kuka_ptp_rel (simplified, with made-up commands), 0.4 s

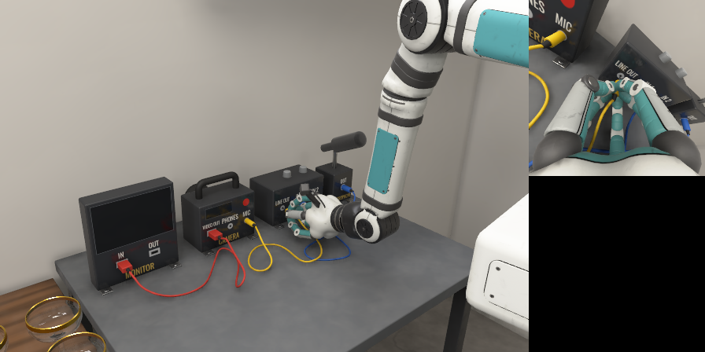R joints 21 77 95 -16 -65 110, 720 -182 47, 95 -9 -30, -18 -94 -29, 6, tips 0 -11 143, 10 -4 147, 6 8 144, -6 11 145, -12 -5 146. Torso joints 811. Base. Camera 34 603 573, 66 -65 -38, -70 -71 1

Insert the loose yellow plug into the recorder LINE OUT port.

PTP_REL {A1 -0.24, A2 0.21, A3 -1.06, A4 0.14, A5 0.82, A6 0.22}
GRIP(0.0)
